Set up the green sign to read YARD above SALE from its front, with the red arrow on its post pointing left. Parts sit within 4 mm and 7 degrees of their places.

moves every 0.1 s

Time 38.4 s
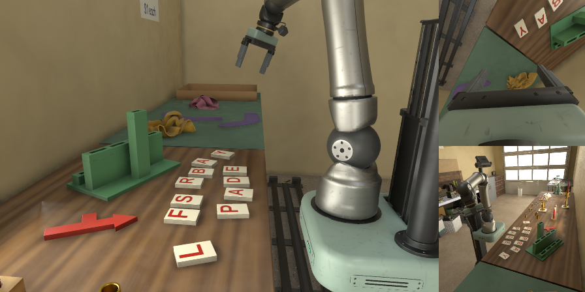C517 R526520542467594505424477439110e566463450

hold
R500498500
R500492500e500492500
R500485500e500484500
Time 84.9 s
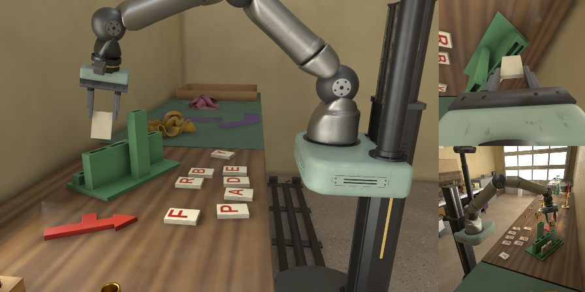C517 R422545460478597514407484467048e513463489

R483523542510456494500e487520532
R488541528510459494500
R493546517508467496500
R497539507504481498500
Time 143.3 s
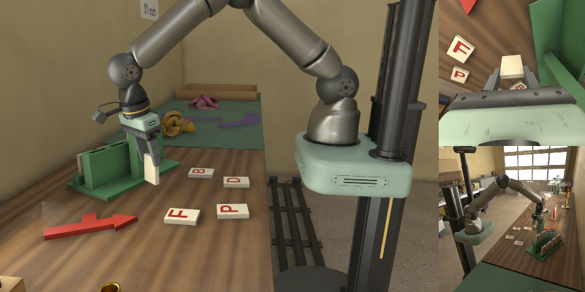C517 R454569442514598516426500567048e512464473

R464473498496457508500
R466473502499454508500
R468472506501453508500
R471470511504453508500
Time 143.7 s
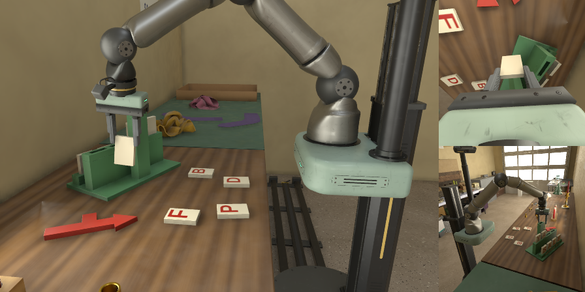C517 R439556443491599514401490505048e514461478

R474470516506453506500
R479470521508453501500
R484471526510453497500
R489474532509458495500e503499527
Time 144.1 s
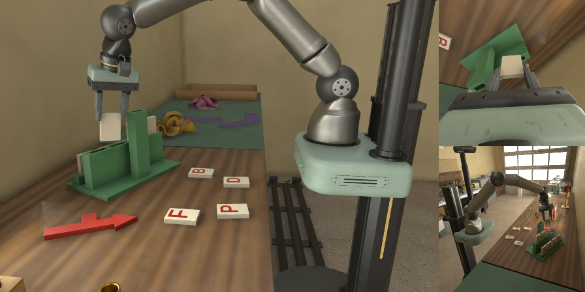C517 R429543452478597514423491436048e517458487

R494478536508466495500e505498528
R497497534505480497500
R499518526502493499500
R500530516
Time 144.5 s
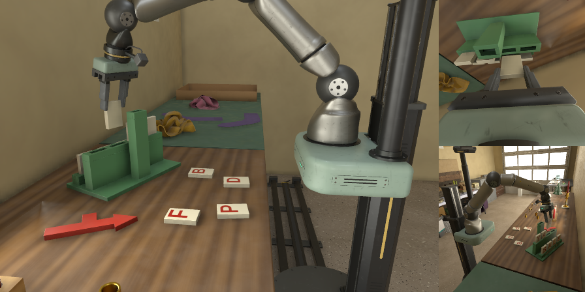C517 R428541466478597514448500415048e518459497

R500530506
R500521501
R500510500
R501504500
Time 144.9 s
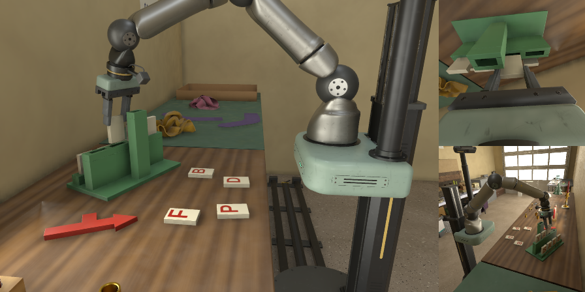C517 R427551468478597514448500415048e516461497

hold
R500501500
hold
hold
R500502500499500500500
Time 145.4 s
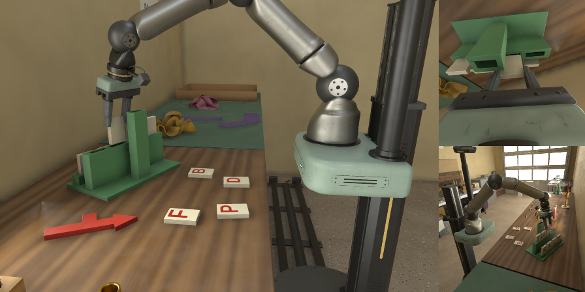C517 R428551468478597514448500415048e516461497

R499504500
R499506500
R500508500
R500510500
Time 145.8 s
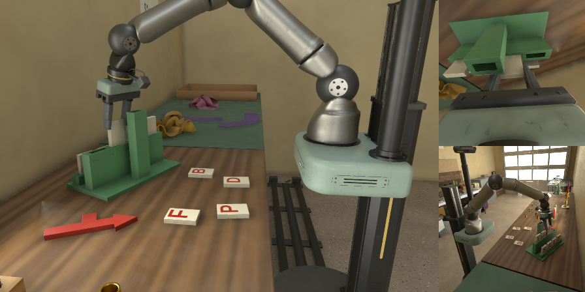C517 R428554468478597513448500415048e515462498

R500511500
R500508500
R500505500
hold
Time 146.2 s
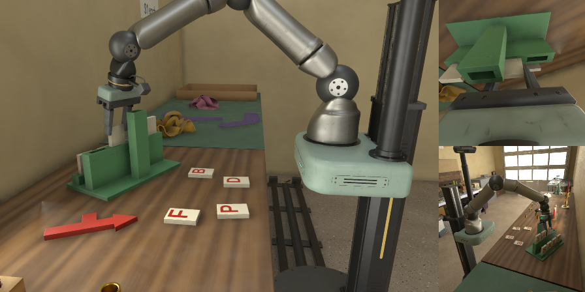C517 R427557468478597513448500415048e514463498

hold
R500502500500500500510
R500502500500500500506
hold
